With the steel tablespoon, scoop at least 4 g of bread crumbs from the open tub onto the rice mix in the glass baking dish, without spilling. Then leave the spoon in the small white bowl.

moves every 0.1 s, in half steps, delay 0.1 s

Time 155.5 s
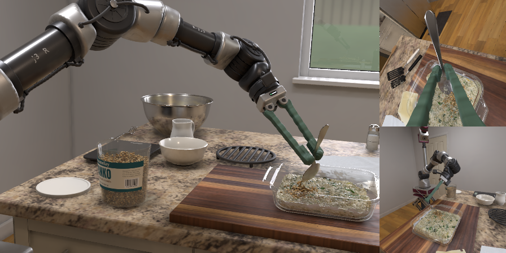C513 R564573489552565444414538465005e455505482

R470464508486490500500
R454460506490492503500
R440458509494496508500
R425460508497496510500
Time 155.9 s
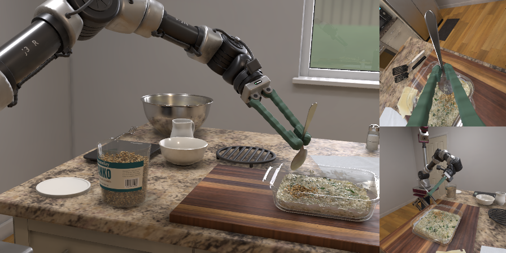C513 R556565491555560442417533455005e447501485

R414464510497496510500
R406468511497496510500
R405474513496496512500
R405476513495496511500
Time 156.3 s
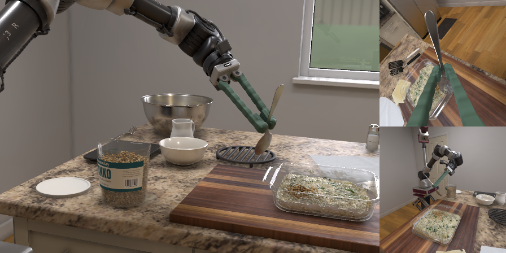C513 R538558494553563443417526451005e435489482

R403474512495496511500
R400474512495496511500e459496513
R402476513495496511500e462500515
R403478515495496511500e467504516
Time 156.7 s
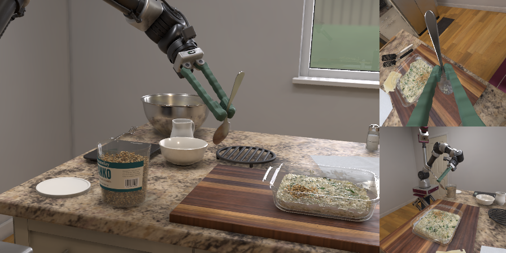C513 R517554498551565443417518446005e422480478

R403480515493498510500
R405486513493498510500
R409494514494496508500
R413502514494496508500
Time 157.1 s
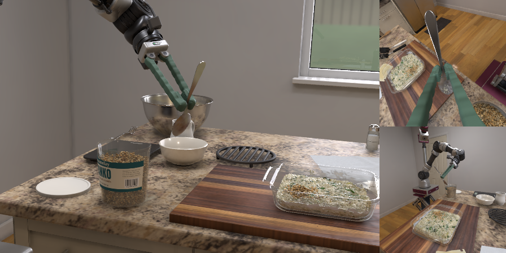C513 R496550502548566442418509443005e412475475

R417506512494498508500
R429508510495498507500
R441510510494498505500
R452510505495498504500
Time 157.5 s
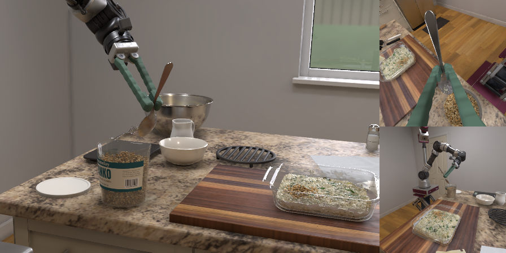C513 R480552505547566441420503440005e405473473

R462508505498498503500
R478502499
R492498497
hold
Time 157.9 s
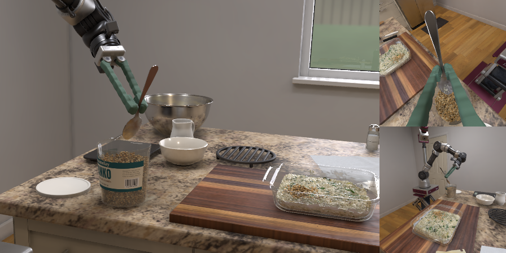C513 R473554506546565440421500439005e403473474

hold
R500512497497500498500
R498528499495500497500
R496542502492500494500
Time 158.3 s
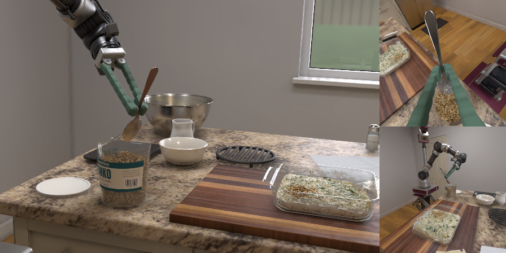C513 R474556506546564439421500439005e403474475

R495550504492500494500
R492552504493500493500
R491550506495500494500
R489544509
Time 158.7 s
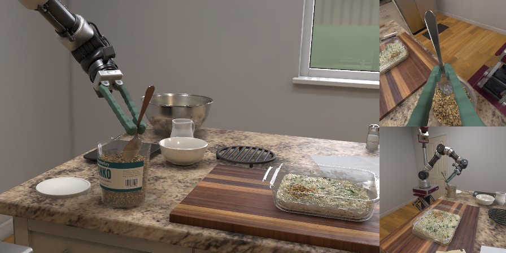C513 R472567508549558435420500440005e402481483

R487534511502500501500
R486528512507500505500
R487522515511500508500
R486518512516500512500
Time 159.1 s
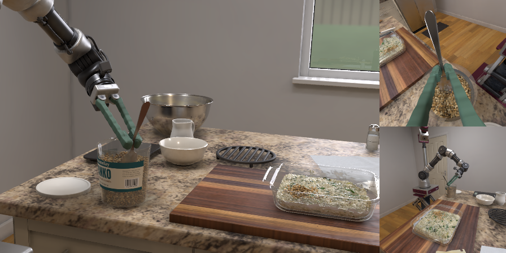C513 R470575511548560436420500439005e401485487

R489514509521500515500
R492512504525500520500
R496512502530500524500
R498510499531500522500
